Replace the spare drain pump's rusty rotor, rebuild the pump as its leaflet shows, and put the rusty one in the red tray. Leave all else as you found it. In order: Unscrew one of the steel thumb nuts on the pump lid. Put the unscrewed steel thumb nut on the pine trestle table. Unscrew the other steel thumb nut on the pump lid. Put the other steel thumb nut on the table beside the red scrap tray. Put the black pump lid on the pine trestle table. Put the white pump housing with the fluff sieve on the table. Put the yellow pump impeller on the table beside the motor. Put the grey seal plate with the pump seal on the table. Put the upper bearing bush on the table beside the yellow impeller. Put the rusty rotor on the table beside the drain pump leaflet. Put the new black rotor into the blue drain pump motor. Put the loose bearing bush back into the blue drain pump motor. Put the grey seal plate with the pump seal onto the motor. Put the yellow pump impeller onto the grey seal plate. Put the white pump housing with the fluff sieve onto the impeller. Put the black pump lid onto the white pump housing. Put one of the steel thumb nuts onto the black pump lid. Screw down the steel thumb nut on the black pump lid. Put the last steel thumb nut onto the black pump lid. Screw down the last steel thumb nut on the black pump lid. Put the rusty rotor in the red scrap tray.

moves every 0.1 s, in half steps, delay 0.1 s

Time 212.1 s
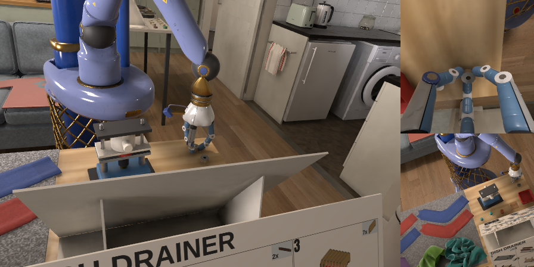C531 R512615425500600501533499594020t500484647i516510647m484510646e458493439

hold
Rt500507497
R500490500
R500474500
R493448498500498500500
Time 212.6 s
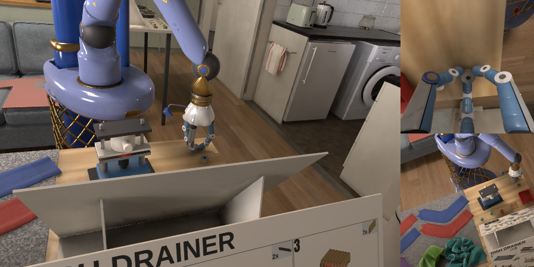C531 R512614425500600501533499594020t500484647i516510647m484510646e458492439

R485418489500494500500
R470404477500488500500
R456400463500480500500t500508496i489493494m510494495
R441408453500472500500t500509495i487492493m511494494
R433416446500468502500t500510496m512493494
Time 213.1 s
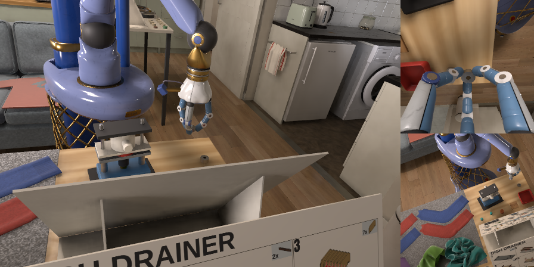C531 R504591419501600500522500598020t500484647i516509647m484510646e441480447

R426426442502466501500
R423432437502464501500
R418440434500462502500m512494494
R415446432500460500500
R413452431500460500500
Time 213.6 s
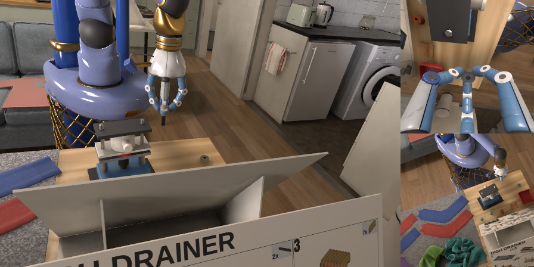C531 R484573403500600501489499599019t500484647i516509647m484510646e428476453

R411456429500458502500
R415468432500460502500e461506485
R421480437500464502500e459512475
R431492445500468502500e439524461
R454506462500478500500e437528460
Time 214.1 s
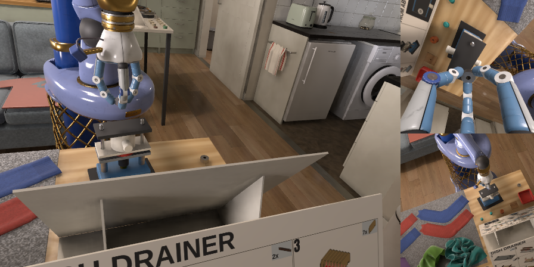C531 R462564385500600501454499589019t500484647i516509647m484510646e416478447

R472514476498488500500e452524471
R489510490498494500500
hold
hold
R500512500
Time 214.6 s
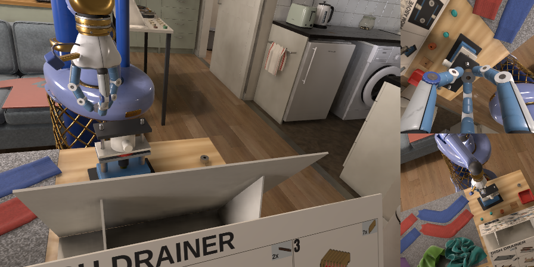C531 R457566381501600501447500585019t500484647i516509647m484510646e409482443

R501524498e490512484
R501532498e482518476
R502534500e479520474
R502528501e483518481
R500520500e488514486
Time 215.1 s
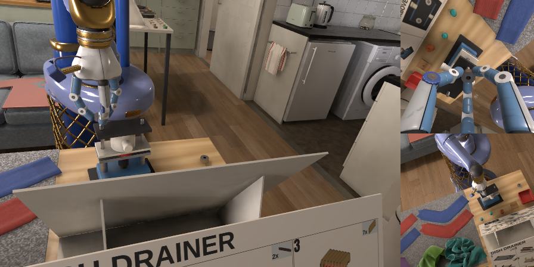C531 R457573380500600501447500585019t500484647i516509647m484510646e406486438

R498510500e494506493
Re497502497
R500500502
hold
Rt500510495i486494493m511492494
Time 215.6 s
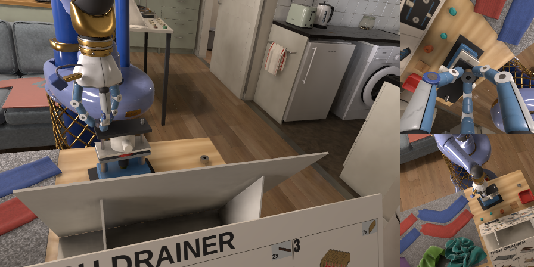C531 R457575380501600500447500585019t500484647i516509647m484510646e405487437

R500502500
R500506500500508500500
R500504500500550500500
R499502502500594500500t500508496i489493494m511494495
R499502502500616500500t500510496i487493494m512494494
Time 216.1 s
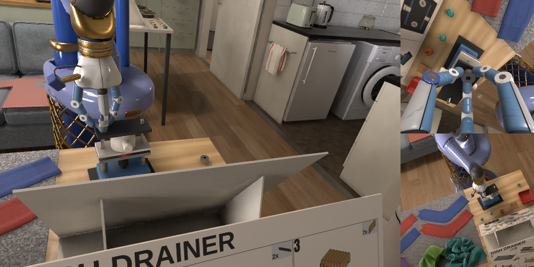C531 R457576380501600500460500592019t500484647i516510646m484509646e406486438

R501502504500622500500
R501502504500622500500
R501502504500620500500t500511495i486495494m510493495
R500500502502620500500
R500500502502622500500
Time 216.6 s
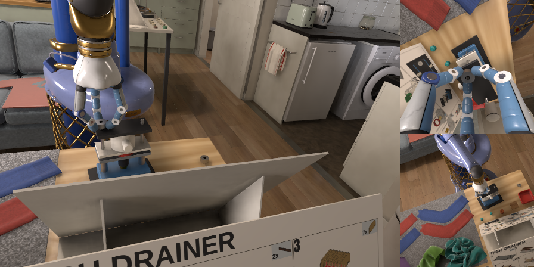C531 R457576381501600500571500570019t500483647i516507646m484509646e416480444

R502502501500622500500
R502502501500620502500
R502502501500620500500e517498504
R502502500500622500500
R502500500500622500500i487496494m511493494
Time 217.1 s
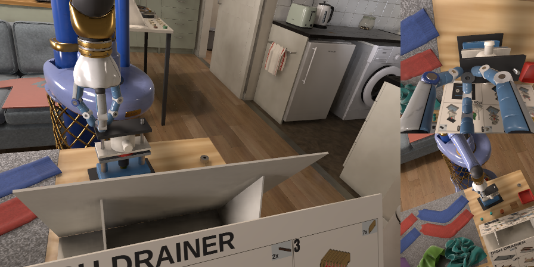C531 R457576381500600500597500478019t500483647i516508646m484509646e421479446

R502502500500622500500
R501502498500620500500
R501500498500620500500
R501500498500622500500
R500502498498622500500
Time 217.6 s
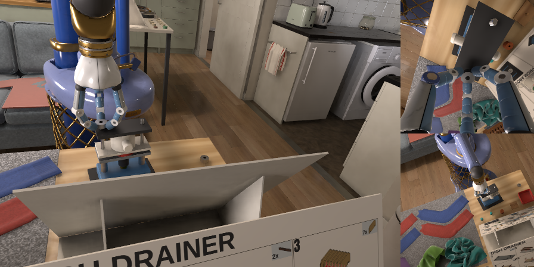C531 R457576381500600501522501403019t500483647i516508646m484509646e427478448

R500502498498620500500
R498500499500620500500
R498500499500622500500
R498502499500622500500e511500502
R498502499500620500500
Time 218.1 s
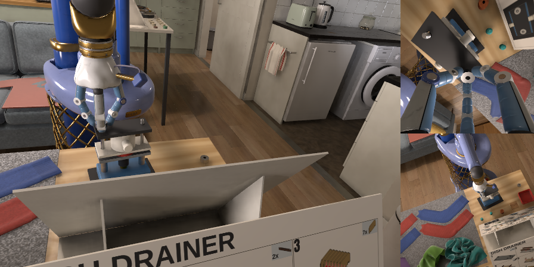C531 R457576381501600501416501446019t500483647i516508646m484509646e432478449

R498500500500622500500
R498500500500622502500
R496502501500620502500
R496502501500620502500
R497500503500616500500i486497494m511492494
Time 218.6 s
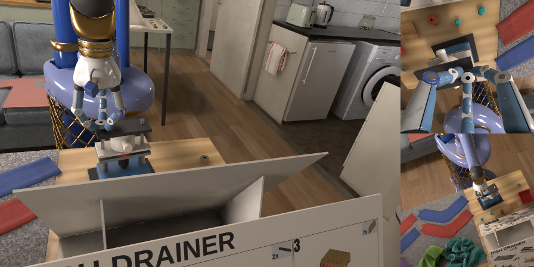C531 R457576381501600501410500543019t500483647i516508646m484509646e436478450

R499500502500590500500
R499502502500564502500
R499502504502550501500e526502504
R499502504502546500500e559508514
R499502504500544500500e587518520
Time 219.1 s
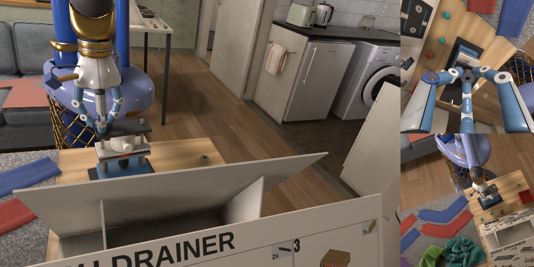C531 R457576381501600501465499594019t500483647i515509646m483508646e440478452

R501498504500530502500i488496495e568516518
R501498504500512502500
hold
hold
R500500502500496500500t500507497i493497497m507496497
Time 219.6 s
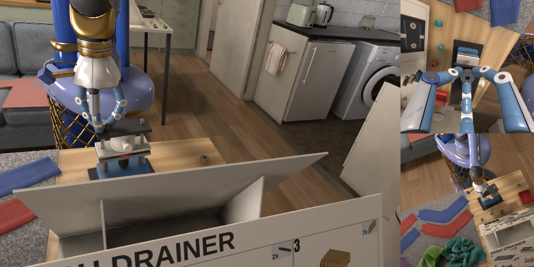C531 R457577381501600501487499599020t500483647i515509646m483508646e452480455

R500500502500486500500t500501500i499499500m501499500e511504502
R501500504500446500500t500499500i501500500m499500500
R501498504500404502500t500499500i501501500m499501500
R499496502500384500500t500498499i502501499m498502499
R500492500502380500500t500498499
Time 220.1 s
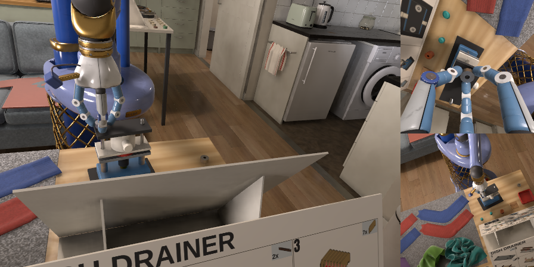C531 R457576381500600501452500588023t500481648i516510647m482508646e452480455

R500490500502380500500t500493499i507503499m494504500
R500492500500380500500t500492499i506503500m496504501
R500494500500380500500t500495500
R500496500500378500500t500499500
R500498498500380498500
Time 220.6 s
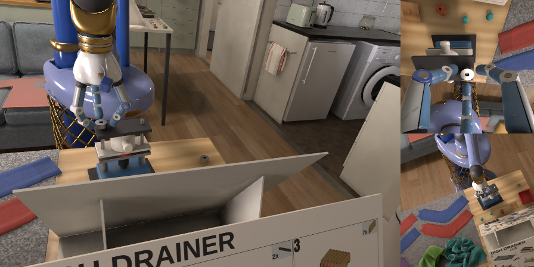C531 R457574381500600501400500495037t500472646i522513646m477512646e445478454

R498498500500380498500
R498498500500380500500
R500500500500380500500
R500500500500380500500
R500500500502380500500
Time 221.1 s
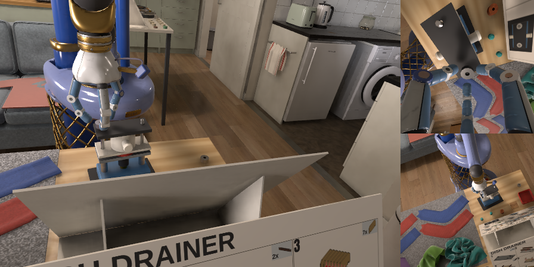C531 R457574381500600500460501408037t500473646i523514646m477513646e440477453

R500498500500380500500
R500500500500380500500
R500500500500380500500
R500500500500380500500
R500500500500382500500
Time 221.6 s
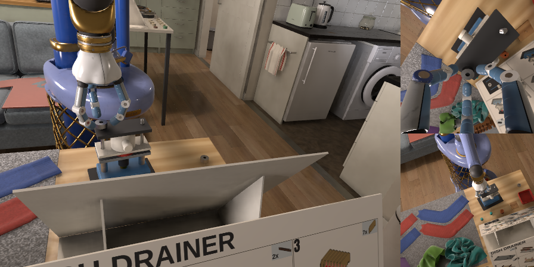C531 R457574381501600501573500431037t500473646i523514646m477513646e435477451

R500498500500380500500
R500498500500380500500
R500500500500382500500
R500504500500380500500
R500506500500380500500t500502500i499499500m502499500
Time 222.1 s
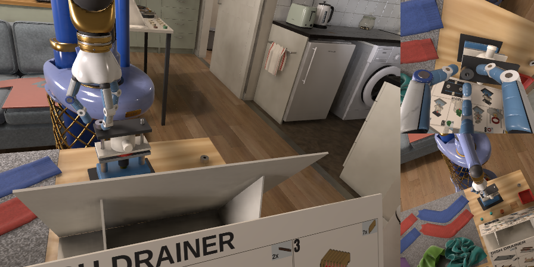C531 R457574381501600501597499524037t500473646i523514646m477513646e432477450

R500506500500382500500t500502499i497498499m503498499
R500506500500380500500t500506498i493496497m508496497
R500508500500380500500t500501500i500499500m501500500
R500508500500384500500t500503499i497498499m504498499
R500504500500408500500t500506499i494496498m507496498
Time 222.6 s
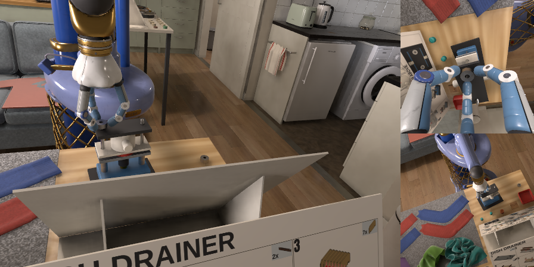C531 R457576381500600501522499598027t500478645i519511645m482510645e428478448

R500500500500434498500t500499501i501501501m497501501
R499502502500446500500i503502502e460506487
R499504502500448500500t500495502i505503503m494504502e422520468
R498500499500458498500t500503500i499499501m502499501e415526463
R501496498500476498500t500505500i496498500e445520476
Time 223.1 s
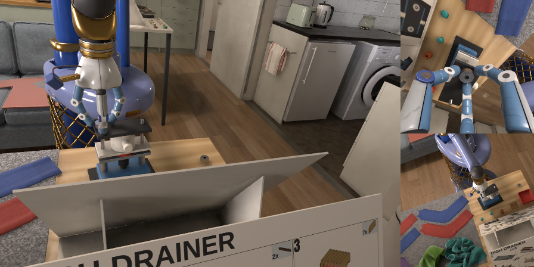C531 R457577381500600501457499590031t500476646i520512646m479511646e419480444

R504498499500490500500i495497500
Rt500504500i496498500m505498500
Rt500499500i496498500m505498500
Rt500501500i497498499m503499499
Rt500505497i493496496m506496496
R500500500500518500500t500509496i489494494m511494494e491502498
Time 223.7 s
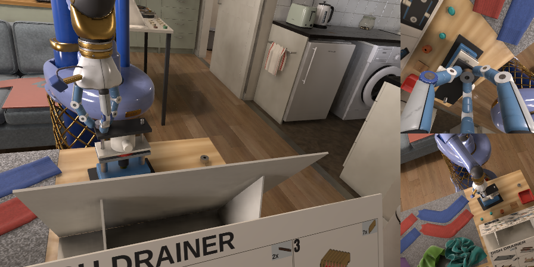C531 R457576381500600501447499585022t500480647i516509647m484509647e412483441

R500500500500564500500
R500498500500604500500e515492509
R500498500500618500500t500508496i489494494m511493494
R500498500500620500500t500509496i488494494m511492494
R500498500500620500500
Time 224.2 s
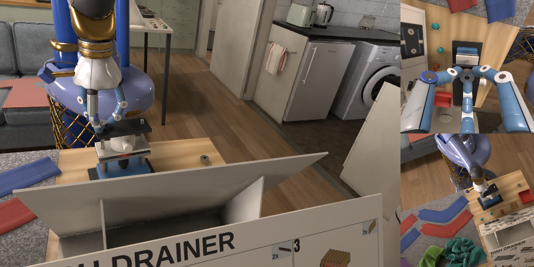C531 R457576381500600501508499600020t500482646i516509646m485510646e414482442

R500498500500622500500
R498498500500622500500
R498498500500620502500
R500498500500620502500
R500498500500622500500
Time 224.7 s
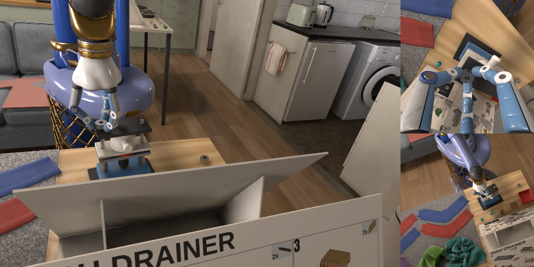C531 R457577381500600501597499526020t500482646i515509646m485510646e423479446

R498498500500622500500
R498498500500620500500
R500498500500620502500
R498498500500620502500
R498498500500620500500
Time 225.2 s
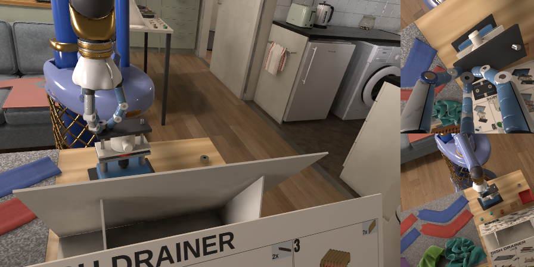C531 R457577381500600501573500432020t500482646i515509646m485510646e427478447

R498498500500620500500
R500498500500622500500
R500498500500620500500
R500498502500620500500i487495494m510492494
R500498502500622500500
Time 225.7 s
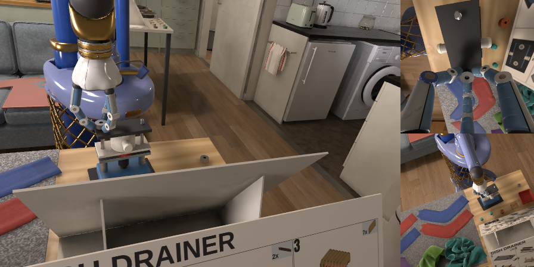C531 R457577381501600501461501408020t500482646i516509646m485510646e433478449

R500498500500620500500
R500498500500620502500
R500498500500620502500e509500504
R500498502498622500500
R498498500498622500500
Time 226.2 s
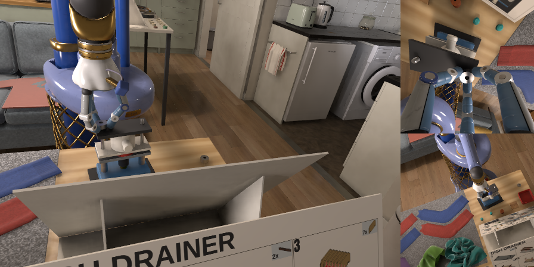C531 R457577381500600501400500495020t500482646i515509646m485509646e436478451

R500498500500620500500
R500498500500620500500
R500498500500610500500
R500498500500582500500
R500498500500560500500
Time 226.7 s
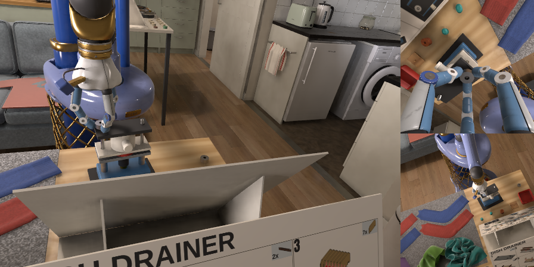C531 R457577381501600501446500584020t500482646i515510646m484509646e440478452

R500498500500552502500e526504506
R499500502500548502500t500506498i493496497m507494496e563512513
R500496500500538500500m508494496e575516519
R500496500500520500500
R500498498500506500500m507495496
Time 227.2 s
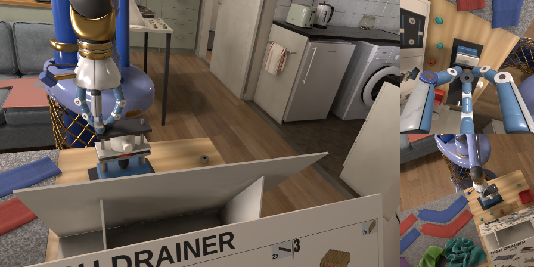C531 R457577381501600501485499599020t500482646i515509647m484509646e452481454

Rt500507497i491496496m508494496
hold
hold
R500496500
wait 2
R500496500500498500500t500505498i493496497m507495497e507502502
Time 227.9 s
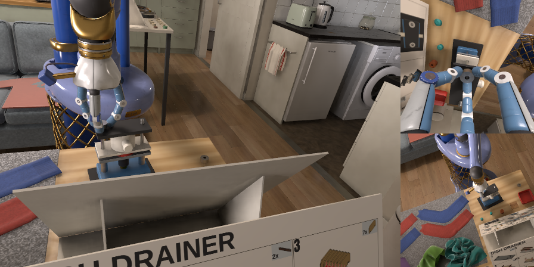C531 R457577381501600501486499599020t500482646i515510647m484509647e452481454

R500496500500488500500t500502499i497499499m503498499e511502503
R500494500500448500500t500499500i501500500m499500500
R500494500500406500500t500499500i501500500m499501500
R498492500500384500500t500498500i502500500m498501500
R500492500500380500500t500498500m498502500
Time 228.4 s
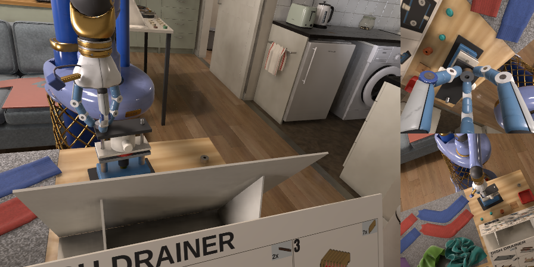C531 R457576381500600501433499574024t500480647i517510647m482510647e450480454

R500492500500380498500t500495500i505503500m496503500
R500492500500380498500t500495500i506503500m495503500
R498494500500380500500t500496500
R498496500500380500500t500498500
R500498500500382500500
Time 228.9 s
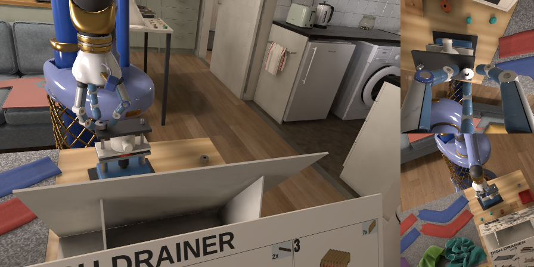C531 R457574381500600501401500484036t500474647i522513647m477513647e445478454

R500498500500380500500
R500498500500380500500
R500500500502380500500
R498500500502380500500
R500500500500380500500
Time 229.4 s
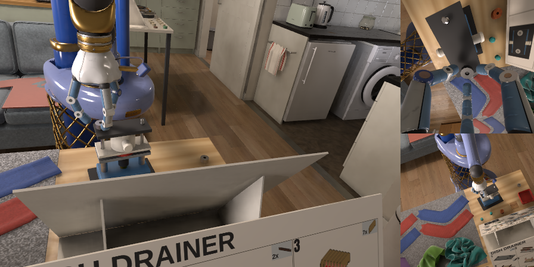C531 R457574381500600501482501402037t500474647i523514647m477513647e439477452

R500500500500380500500
R500500500500380500500
R500500500500382500500
R500498500500380500500
R500498500500380500500
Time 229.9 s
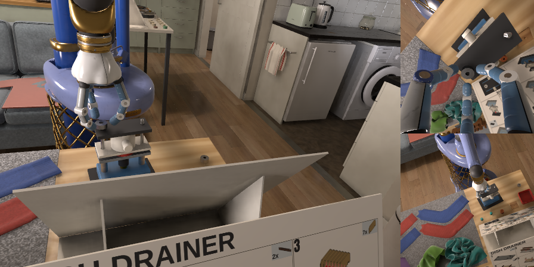C531 R457574381500600501579500439037t500474647i523514647m477513647e435477451

R500500500500380500500
R500500500500380500500
R500500500500380500500
R500502500500378500500
R500506502500382500500t500501500i498499499m502499499
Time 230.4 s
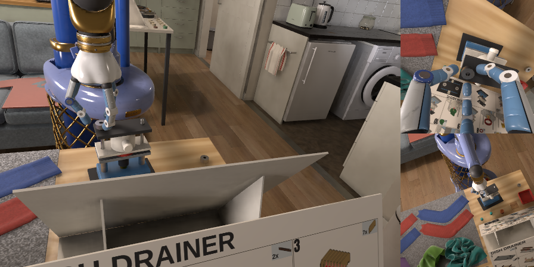C531 R457574381501600501589499545037t500474647i523514647m477513647e431477450

R500508500500380500500t500504499i494496498m506497498
R500508500500380500500t500502500i498499500m502499500
R500506500500380500500
R500506500500384500500
R500504500500408500500t500499500i501500500
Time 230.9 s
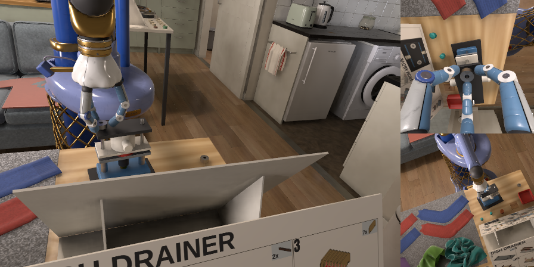C531 R457576381500600501501499600032t500476647i520512647m479512647e427478448

R500502500500434500500
R500502500500448500500e461508485
R500504502500450500500e422520468
R498500499500458498500t500504500i496498500m504497500e413528464
R500496498500474498500t500505500m505497500
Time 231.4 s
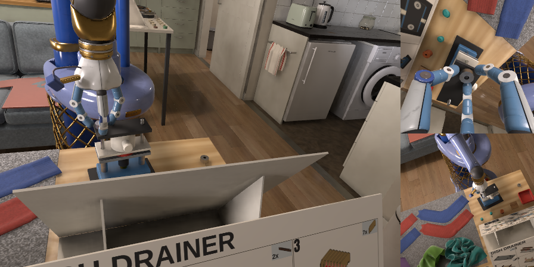C531 R457577381500600501454499589033t500475647i521512647m479512647e419480444

Rt500505500i496497500e479510491
R504500501500498500500t500505500i495497500
Rt500501500i495497500m500500499
Rt500499500i495497500
Rt500504499i496498498m506497498
Rt500508497i492496495m510494496
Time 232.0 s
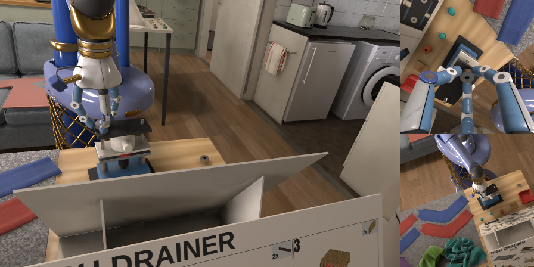C531 R457576381500600500447500585023t500480647i515509648m482510647e412483441

R500500500500502500500t500509497i492496495m511494496
R500500500500540500500i491495495e495502497
R500498500500588500500
R498498500500614500500i490496495m509493495
R500498500500620500500t500508496i488496494m510491494
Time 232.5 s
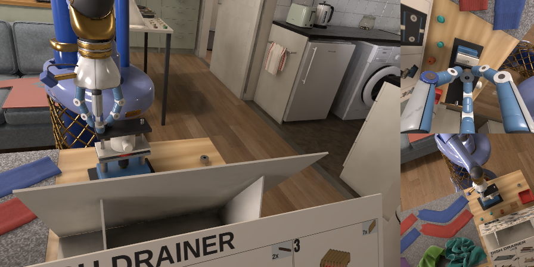C531 R457576381500600501486499599020t500482647i516508646m485510647e412483441

R500498500500620500500t500509496i487495494m511490494
R500498500500620500500i487495493
R500498500500620500500t500509496
R500498500500620500500
R500498500500622502500
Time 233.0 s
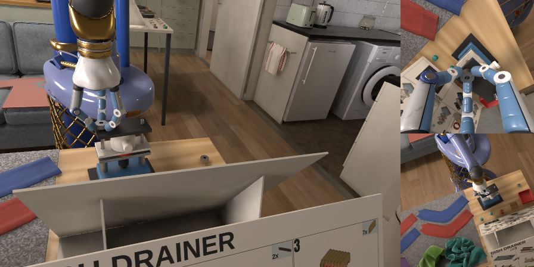C531 R457576381501600501589499547020t500482646i515508646m485510647e421479445

R500498498500622502500
R500498498500620500500
R500498498500620500500
R498498499500622500500i486496494
R498498499500620500500
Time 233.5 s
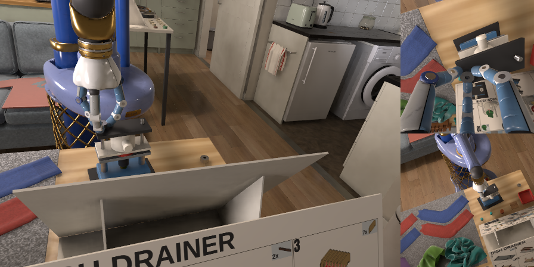C531 R457577381500600501587500450020t500482646i516507646m485510647e426478447

R498498500500622500500
R500498498500622500500
R498498499500620500500i485496493m510489494
R498498500500620500500
R498498500500620500500
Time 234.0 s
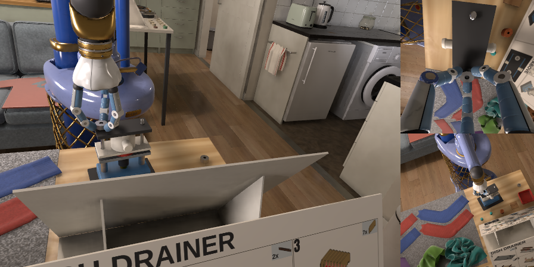C531 R457577381501600501482501402020t500482647i515508646m484509647e431478449

R498498500500620500500
R498498500500622500500
R498498500500622502500e509500502
R498498500500622500500
R498498500500620500500
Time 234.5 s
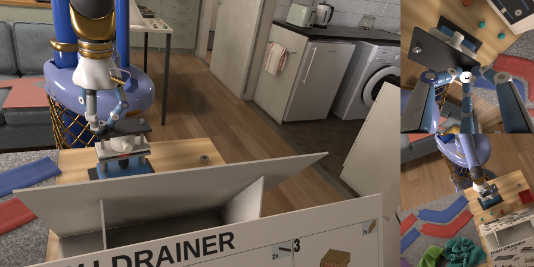C531 R457577381501600501404501473020t500481647i514508646m484508647e435478450

R499498502500620500500i487497494m512491493
R499498502500620500500
R500498502500620500500
R500498502500620500500
R500498500500598500500
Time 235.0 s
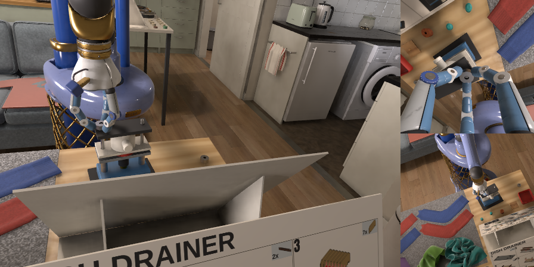C531 R457577381501600501433500574020t500481647i514508646m484508647e439478451

R500498500500570502500
R500500500500554502500
R500500502500550500500e546508511
R500498500500546500500e579516520
R502496500498528500500t500510495i489496494m513492493e562514516
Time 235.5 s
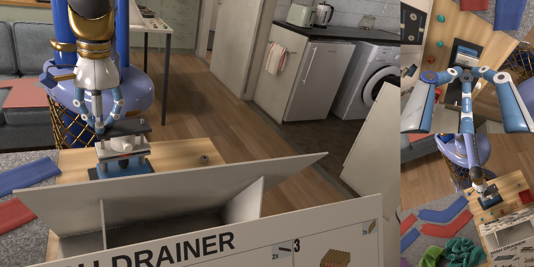C531 R457577381501600501478499598020t500482647i514508646m483508647e445479453

hold
hold
hold
R500498500500498502500t500507497i491496496m509493495
R500498500500488500500t500502499i497499499m503497499e511504502
R500496500500450500500t500499500i501500500m499500500
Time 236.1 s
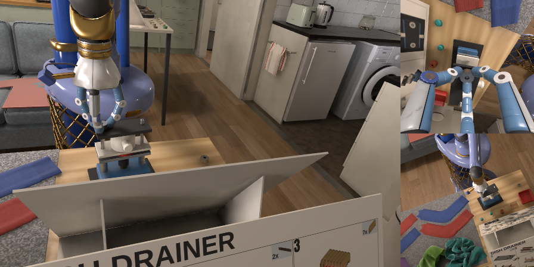C531 R457577381500600501485499599020t500482646i515509646m484509647e453481455

R500494500500410500500t500499500i501501500m499501500
R500494500500390500500t500499500i502500500m499502500
R500492500500388500500t500498500i502501500m499502500
R500492500500386500500t500494500i506503500m496503500
R500492500500386500500t500494500i506503500m495503500
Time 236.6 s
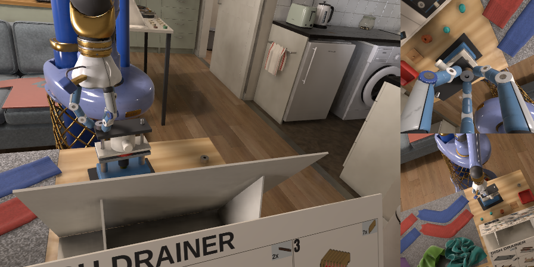C531 R457576381500600501415500553026t500479647i517510647m481510647e448479454

R500494500500386500500
R500494500500388500500
R500498500500386500500
R500498500500388500500
R500500500502388500500m500500499
